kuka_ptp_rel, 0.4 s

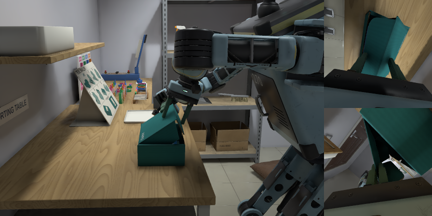R joints 55 50 -51 109 132 -35 42, 453 -84 133, 16 98 -12, -55 -2 -83, 7. L joints 120 15 -101 119 -111 85 19, 421 11 137, 35 1 -94, 93 4 35, 61. Torso joints 419. Base. Camera 476 1060 439, -1 -97 -25, -100 1 -1

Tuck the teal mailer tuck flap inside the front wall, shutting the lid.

R: PTP_REL {A1 -0.64, A2 -0.07, A3 0.35, A4 0.23, A5 -0.10, A6 0.46, A7 -0.81}
R: GRIP(5.6)
L: PTP_REL {A1 -0.03, A2 0.47, A3 -0.31, A4 -0.34, A5 -0.88, A6 -0.77, A7 -1.49}
L: GRIP(54.0)
